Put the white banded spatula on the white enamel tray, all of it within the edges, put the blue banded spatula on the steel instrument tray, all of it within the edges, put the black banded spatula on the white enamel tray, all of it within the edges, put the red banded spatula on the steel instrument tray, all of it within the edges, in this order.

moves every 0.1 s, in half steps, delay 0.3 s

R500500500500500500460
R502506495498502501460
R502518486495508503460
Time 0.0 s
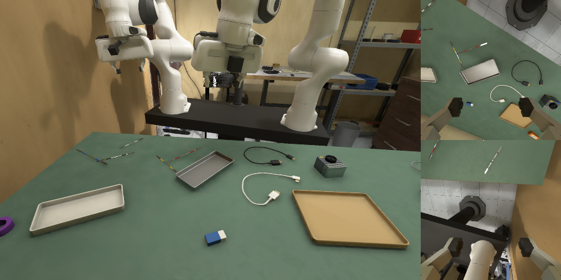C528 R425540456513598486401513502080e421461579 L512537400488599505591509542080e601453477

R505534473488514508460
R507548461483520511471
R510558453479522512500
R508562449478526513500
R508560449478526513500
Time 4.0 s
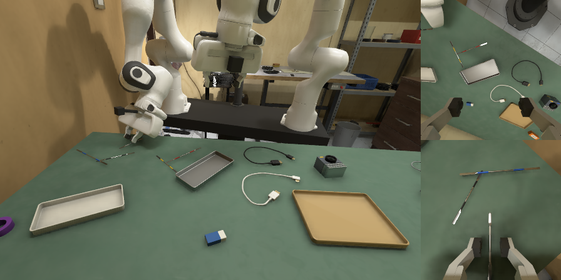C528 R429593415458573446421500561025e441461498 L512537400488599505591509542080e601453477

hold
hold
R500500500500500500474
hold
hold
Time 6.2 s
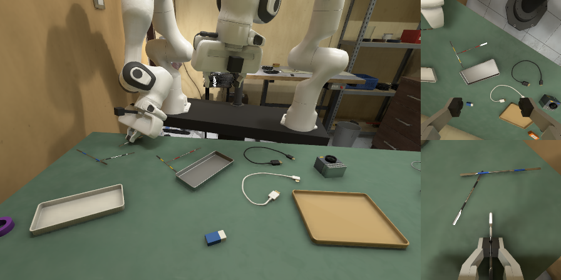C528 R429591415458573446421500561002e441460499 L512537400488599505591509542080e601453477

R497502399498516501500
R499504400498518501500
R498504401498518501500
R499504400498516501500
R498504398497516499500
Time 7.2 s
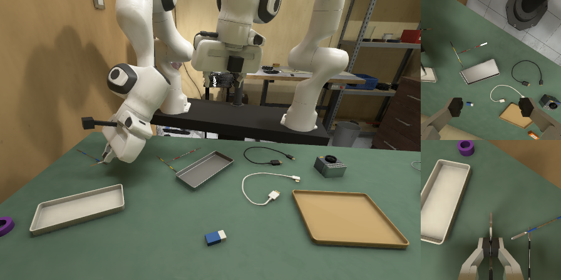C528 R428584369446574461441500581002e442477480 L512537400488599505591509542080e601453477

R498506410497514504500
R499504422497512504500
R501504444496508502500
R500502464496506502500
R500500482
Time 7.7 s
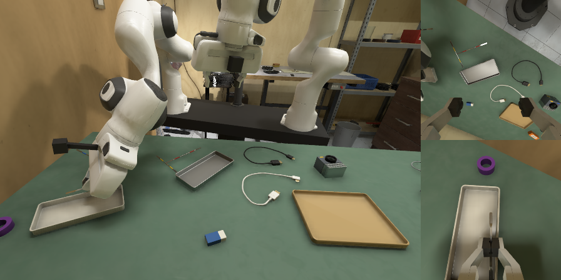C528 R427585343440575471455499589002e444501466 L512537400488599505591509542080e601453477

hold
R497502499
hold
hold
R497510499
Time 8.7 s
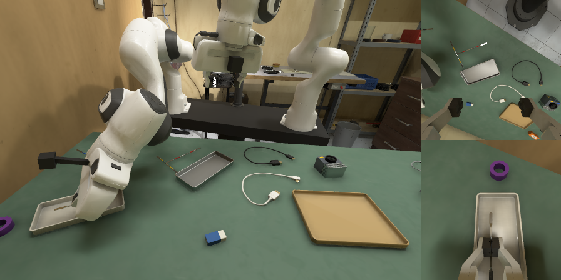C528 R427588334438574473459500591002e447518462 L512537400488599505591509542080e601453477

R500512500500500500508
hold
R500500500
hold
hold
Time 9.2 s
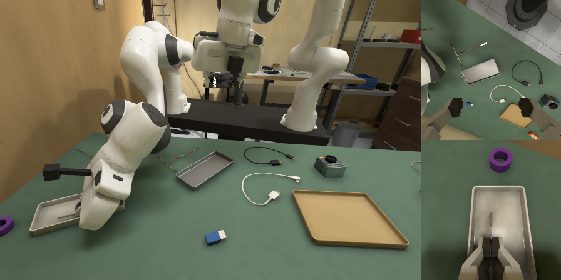C528 R427594334438573472459500591002e447522462 L512537400488599505591509542080e601453477

hold
hold
R500482500 L515500490500496500500
R499464503500502500516 L532500480500492500500
R495444518500510500500 L556500465500488500500
R488448539502520499500 L570500456500484500500
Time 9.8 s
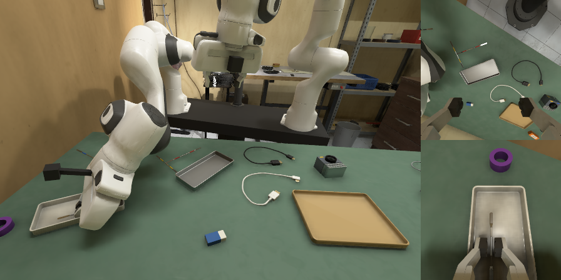C528 R427594334438573472459500591010e447522462 L512537400488599505591509542080e601453477

R481464556502528499500 L586500448500480500500
R478490569502534499500 L590498444500478500500
R475502575502538499500 L594500442500478500500
R475502575502540499500 L594502442500478500500
R476502577503540501500 L594500442500478500500
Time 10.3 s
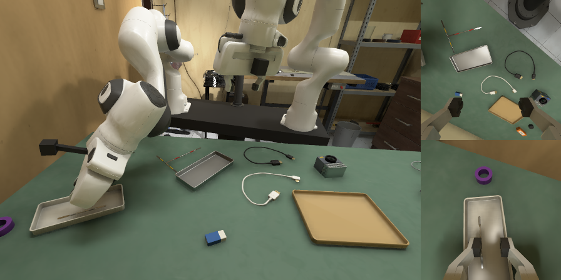C528 R425583341435573480471501596026e447507464 L527537391487599504584509553080e606451478

R477504576503540501500 L593500440500478500500
R477504576502538499500e487472513 L594500442499480498500
R477502574502538499500 L590500444499480498500
R477504574502540499500 L583500447500480500500
R479504575502540499500 L575502454500482500500
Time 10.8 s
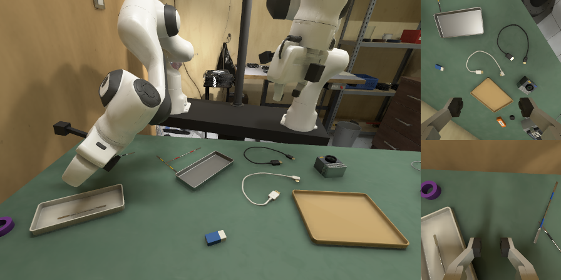C528 R418584362432573504506500600026e446496468 L553537375486599501572509569080e611451477

R477504572502536499500 L555500466500486500500
R480504563502534499500 L534500479500492500500
R486504549503526501500 L517500489
R490500534503518501500 L505500497
R497500517 L498498501499500498500
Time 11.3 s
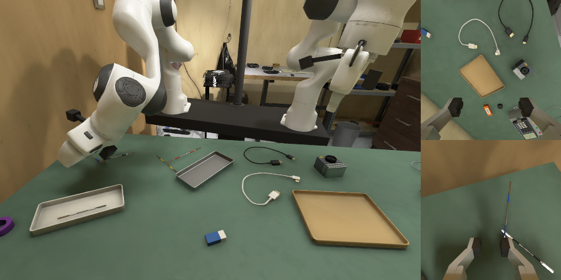C528 R412584381438574527540501592026e442488473 L574537362486599499559509580080e614452473

hold
hold
R500500500
R498502501
R490510507
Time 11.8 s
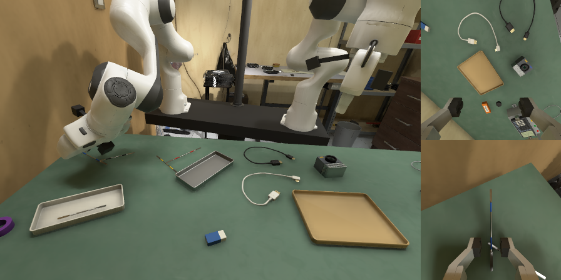C528 R410584389442573536552500585026e441486474 L577537361487599499558509581080e614452472

R479520512
R470532520
R469538522
R477536516
R489528505
R498516501497498499500
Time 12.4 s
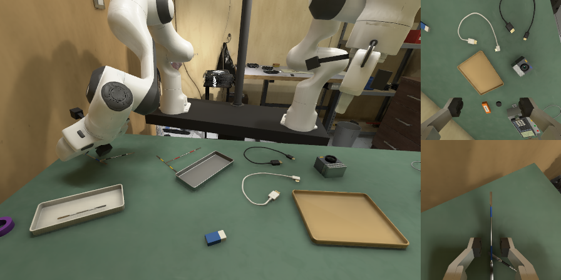C528 R406588391442573536552500585026e440486474 L577537361487599499558509581080e614452472

R500506500
R500502500500500500500 L500500500
R502502499
R500500500500500500474
L500500500
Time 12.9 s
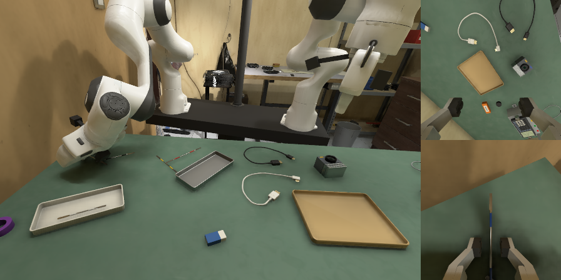C528 R403595394442574535552500585026e438488473 L577536361487599499558509581080e614452472

R500500500
hold
hold
hold
hold
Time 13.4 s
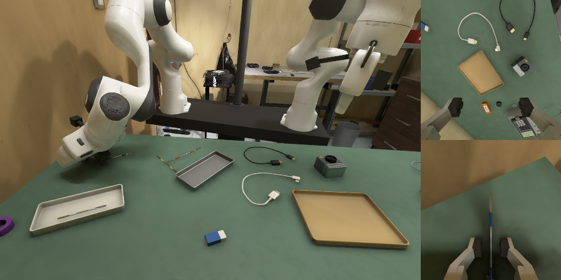C528 R403595394442574535552500585002e438488473 L577537361487599499558509581080e614452472

hold
R500482500
R502462499500498500500
R518442496500492500500
R539442494500486500500
R566460485500476500500
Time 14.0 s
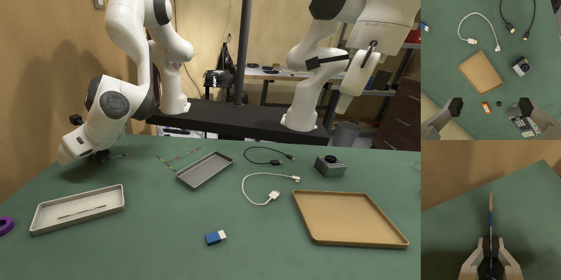C528 R403593394442573535552500586002e438487474 L577537361487599499558509581080e614452472

R585488482501466502500
R594504482501462502500
R595502480500462500500
R592500479500464500500
R594506482500464500500
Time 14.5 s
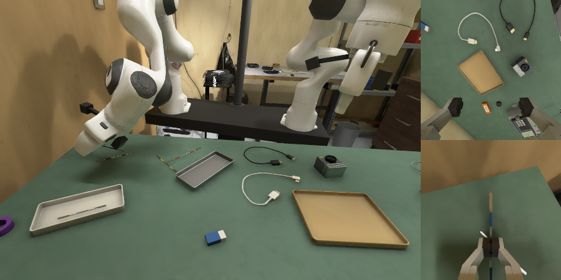C528 R419583391435573521531500595002e444479479 L577537361487599499558509581080e614452472

R594504482498462501500
R595502480500462500500
R597504479500462500500
R593504481500462500500
R593504481498462501500
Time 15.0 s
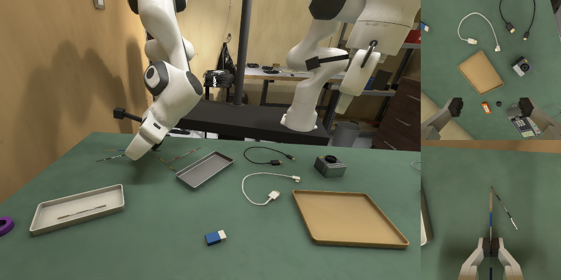C528 R445584385431573497496501600002e452477480 L577537361487599499558509581080e614452472

R595504480498464501500
R596504481500464500500e518510496
R596502481500462500500
R595502480500462500500
R596504481500462500500
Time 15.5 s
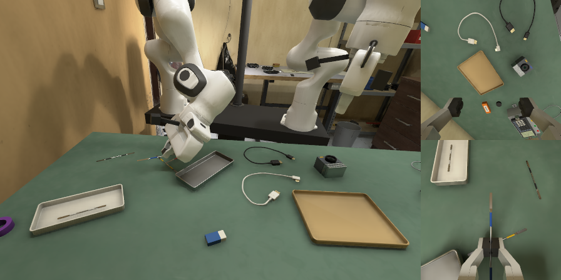C528 R471585380436572473461500592002e459478480 L577537361487599499558509581080e614452472

R586504484498466501500
R571502485498470501500
R555502488499478498500
R536502491499486498500
R518502496
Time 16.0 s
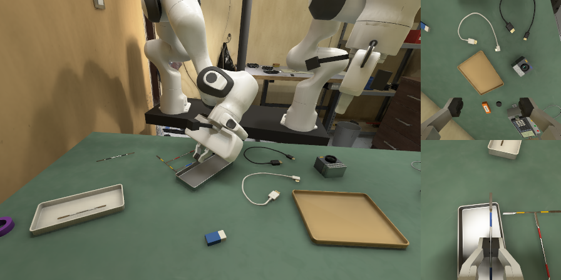C528 R496585375448572453433500574002e465481479 L577537361487599499558509581080e614452472

R504500500500498500500
R498500501
hold
R500502500
R497512499502500499500
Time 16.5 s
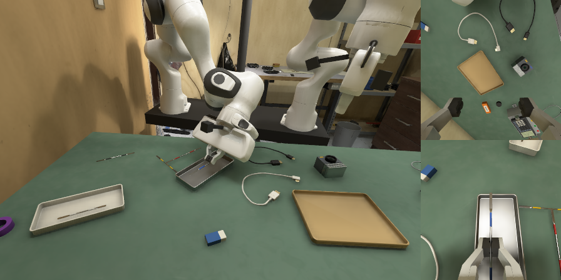C528 R502586374453572449426500567002e467483478 L577537361487599499558509581080e614452472

R496522497503498496500
R495528498503498496500
R497528499
R502526499
R500522500500500500510
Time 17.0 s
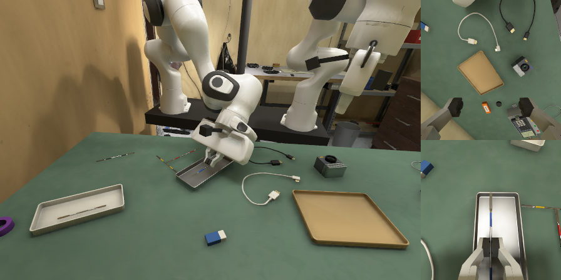C528 R502589374454573449426500567002e467484477 L577537361487599499558509581080e614452472

R498512501500500500508
R500504500
hold
hold
hold
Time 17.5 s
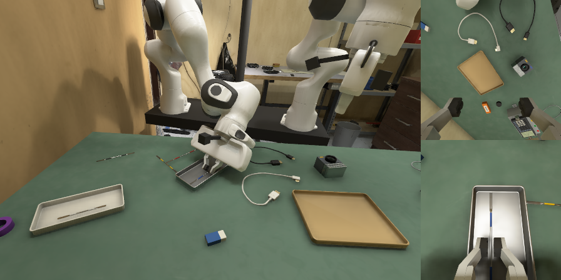C528 R502594374455574450426500567012e467487475 L577537361487599499558509581080e614452472

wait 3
R500482500
R496464502500500500516
R480446505500502500500
R457446512500506500500
R428462520500510500500
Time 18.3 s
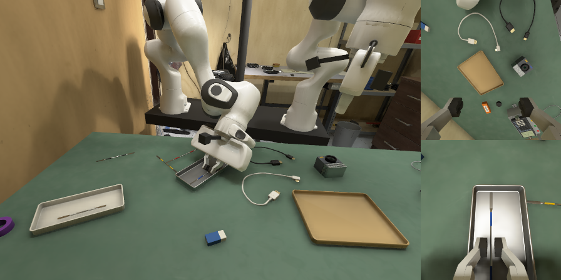C528 R502593374455574450426500567010e467487476 L577537361487599499558509581080e614452472

R406488527500512500500
R393504528501514502500
R394504530503514501500
R397504531502514499500
R394504530500516500500 L500500500
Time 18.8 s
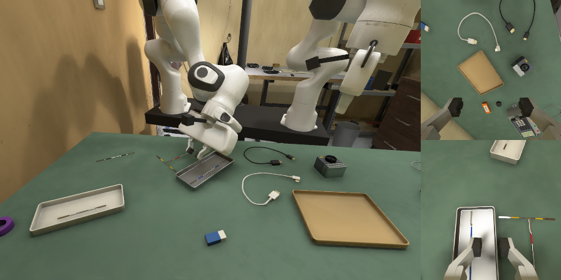C528 R488583378452573452430501571026e461476482 L577537361487599499558509581080e614452472

R394504530501516502500
R397502531501514502500
R397504531501514502500
R399504530500514500500
R406502527500512500500
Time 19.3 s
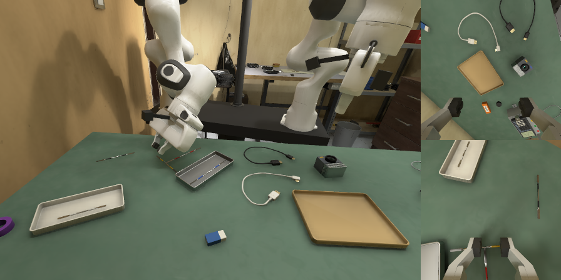C528 R459584386446573459440500580026e453469488 L577537361487599499558509581080e614452472

R418502523500510500500
R440504519500508500500
R462502512500506500500
R480500505
hold
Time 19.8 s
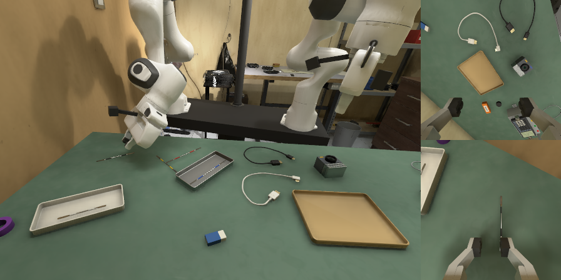C528 R433584393441573465449500586026e446466491 L577537361487599499558509581080e614452472

hold
hold
hold
hold
hold
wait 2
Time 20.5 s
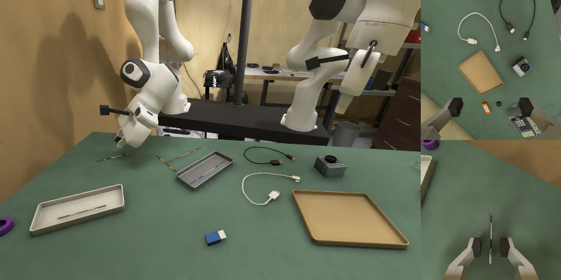C528 R428584395440573466452501587026e444465492 L577537361487599499558509581080e614452472

R494510496
R487522493e488516484
R480536492
R479538490
R487534491
R494524496500500500500
R500514500
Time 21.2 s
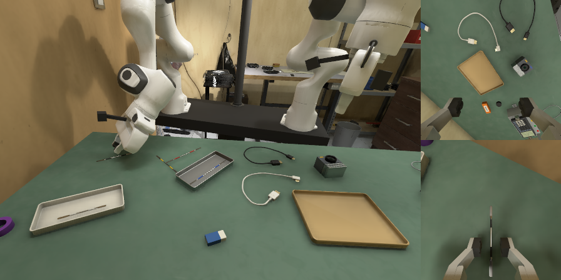C528 R425590393440573467452500588026e443468489 L577537361487599499558509581080e614452472

R502508499
hold
hold
R501500502500500500474
hold
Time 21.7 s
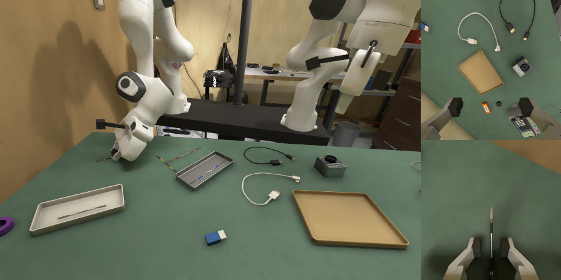C528 R423595392440573467452500588026e442472485 L577537361487599499558509581080e614452472

R500500500
hold
hold
hold
hold
hold
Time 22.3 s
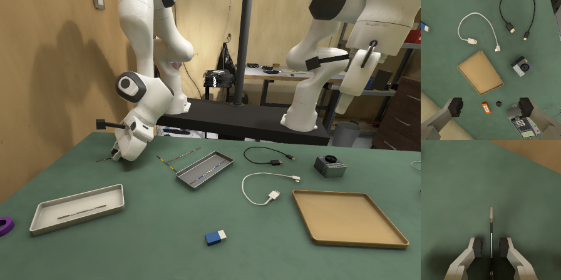C528 R423595392440573467452500588013e442472485 L577537361487599499558509581080e614452472

R500482500
R499464498
R500444482500502500500
R500442460
R502460428500504500500
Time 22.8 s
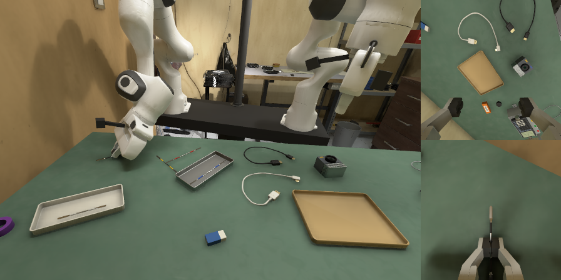C528 R423593392440572466452500587002e442471486 L577537361487599499558508581080e614452472

R500490406500504500500
R501508394500504500500
R502506392496504502500
R504506391496502502500
R503510394498502501500
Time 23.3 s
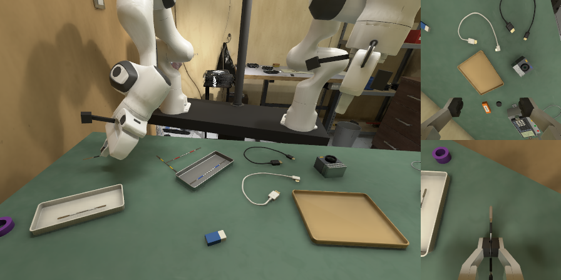C528 R424584375439573470455499589002e442473484 L577537361487599499558509581080e614452472

R503508403496502502500
R504506413496502502500
R504504436
R499504458496500502500
R501502479
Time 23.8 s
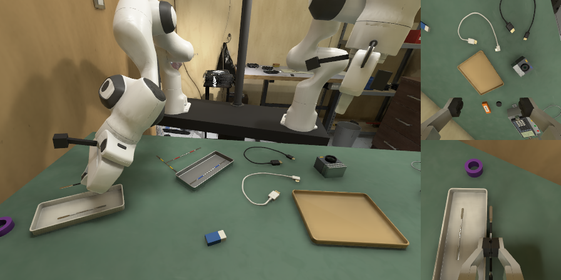C528 R425585348438573472458499591002e443495469 L577537361487599499558509581080e614452472

hold
hold
hold
hold
hold
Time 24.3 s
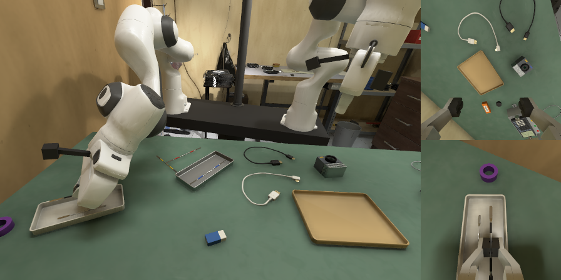C528 R425586340437573471459500591002e444507465 L577537361487599499558509581080e614452472

hold
R497500499
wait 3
R500512500
R500524500500502500500
R501532502
R502528499
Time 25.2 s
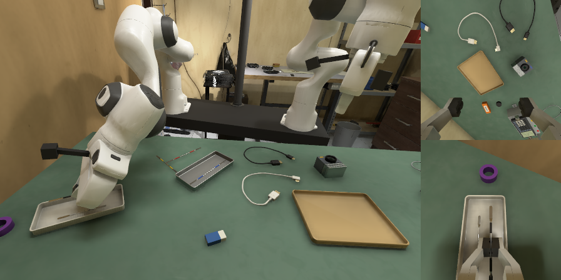C528 R424585340437573471459500591002e444507465 L577537361487599499558509581080e614452472

R502524499
R500522500500500500510
R500512500500500500508
hold
hold
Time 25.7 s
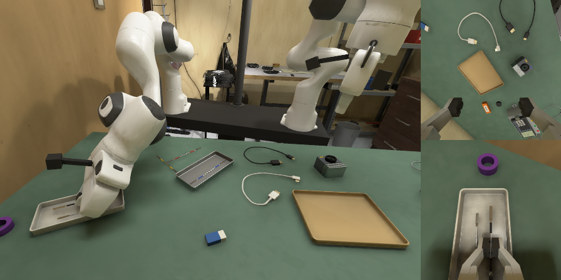C528 R425593340437573472460500591002e445512464 L577537361487599499558509581080e614452472

hold
hold
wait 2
R500482500
R502464504500500500516
R514446515500498500500
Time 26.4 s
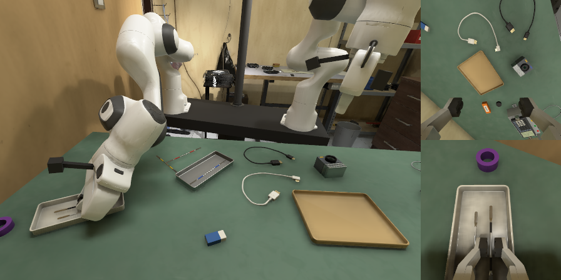C528 R425594340437573472460500591010e445513463 L577537361487599499558509581080e614452472

R531446531500496500500
R552462550500492500500
R567488567502490499500e508420534
R573504575504488498500
R573502575502488499500
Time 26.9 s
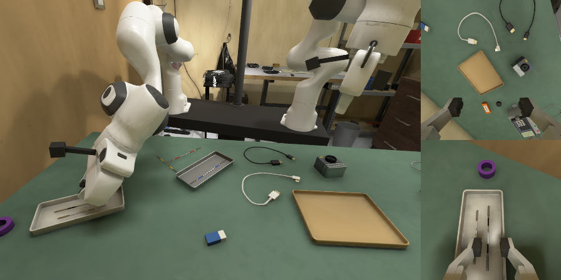C528 R428584343437572471458500591026e445501466 L577537361487599499558508581080e614452472

R576502576502490499500
R576504576504490498500
R573504575504488498500
R575504574502488499500
R576504576502490499500
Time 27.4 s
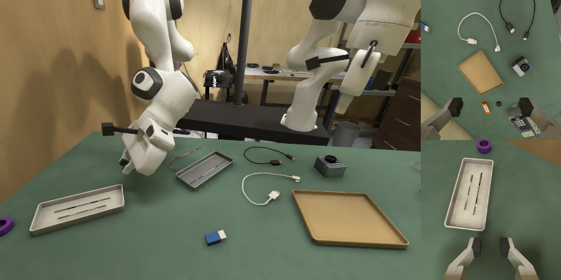C528 R447583363441572464448501586026e449482476 L577537361487599499558508581080e614452472

R576504576502490499500
R573504575502490499500
R575504574502488499500
R568504569503490501500
R559502560503492501500
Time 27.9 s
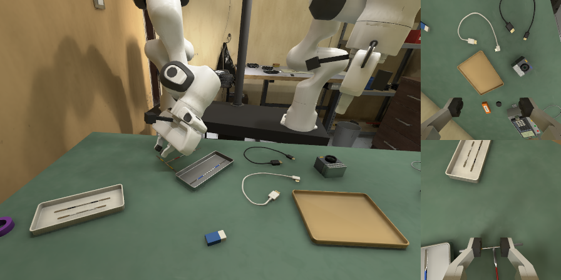C528 R467584384446573458439501579026e455471486 L577537361487599499558508581080e614452472

R545504545502494499500
R529502528502496499500
R515502513
hold
hold
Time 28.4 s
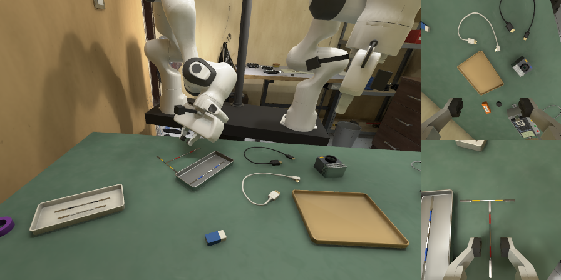C528 R483584401450573454432500574026e460465493 L577537361487599499558509581080e614452472

R500500500
hold
hold
R492510493
R486522485
R479534479
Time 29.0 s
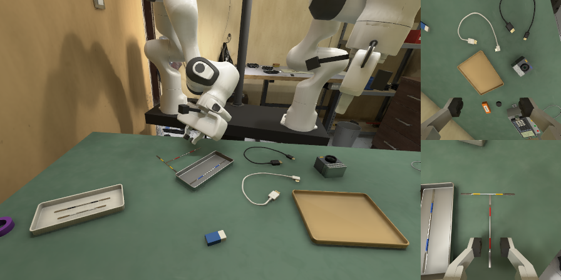C528 R485584403451574454432500573026e461465494 L577537361487599499558509581080e614452472

R479538479
R484534486
R492526493
R502514499
R502508499
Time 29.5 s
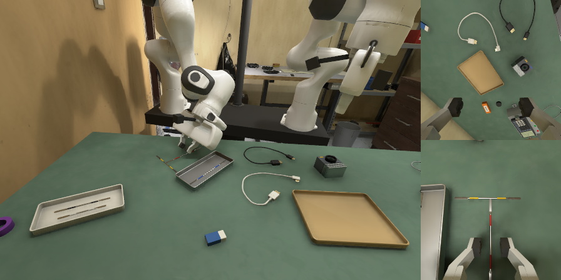C528 R481592398450574454432500573026e460469489 L577537361487599499558509581080e614452472

hold
hold
R501500502500498500474
hold
hold
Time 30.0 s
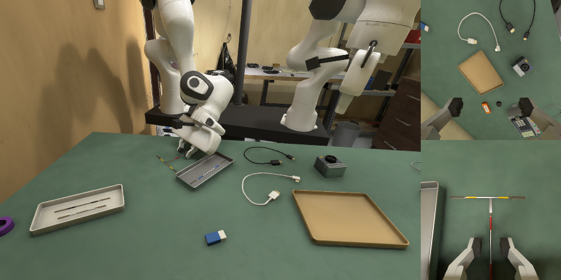C528 R480595397451574454432500573026e460472486 L577537361487599499558509581080e614452472

R499500498
hold
hold
hold
hold
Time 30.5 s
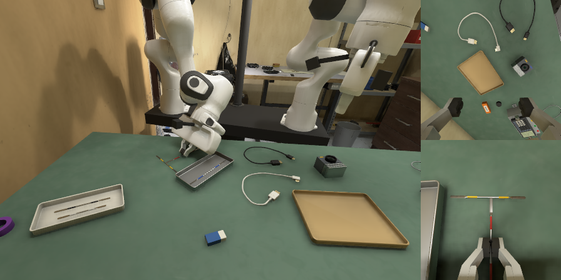C528 R480595398451574454431500573002e460471486 L577537361487599499558509581080e614452472

R500486500
R502468499
R510446488
R520442477502498499500
R539464454502496499500
R553492436499494498500
R557510431500492500500
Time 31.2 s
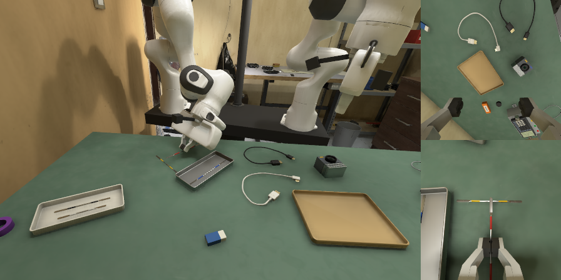C528 R481589397451574453431500572002e460469489 L577537361487599499558509581080e614452472

R551510441499492498500
R539508456499494498500
R524506472
R512504488
R503502496
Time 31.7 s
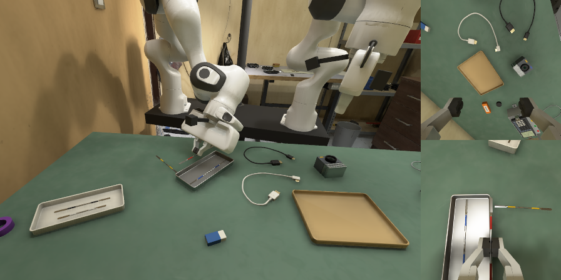C528 R494585382454575453427499569002e463476483 L577537361487599499558509581080e614452472

hold
hold
R500514500
R500524500
R500532500
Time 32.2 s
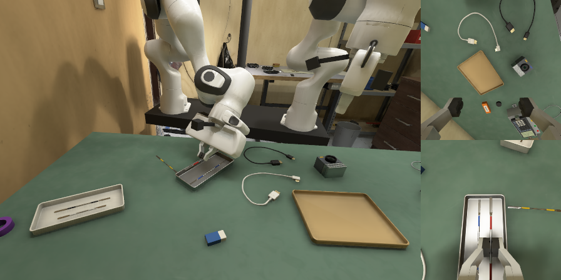C528 R497585378455575451426500568002e464479480 L577537361487599499558509581080e614452472

R499528498
R500526500
R501522502500500500510
R503512501500498500508
hold
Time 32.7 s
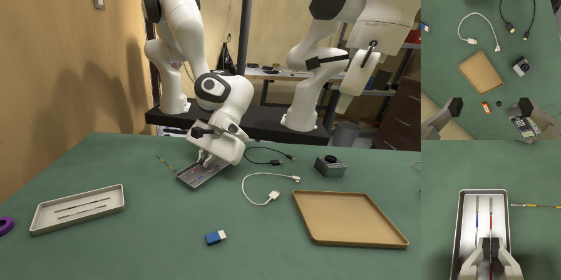C528 R497592378455575451426500568002e465482478 L577537361487599499558509581080e614452472

R498500501500500500500
hold
hold
hold
hold
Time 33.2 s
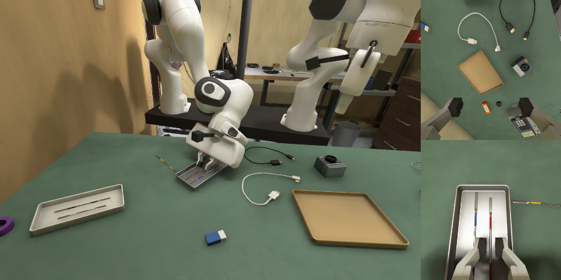C528 R497594378455575451426500567011e465484477 L577537361487599499558509581080e614452472

R500486500
R502468499500500500540
R504444503500500500540e487472518
R510432511500500500540
R522424522500500500540
R536424536500500500540
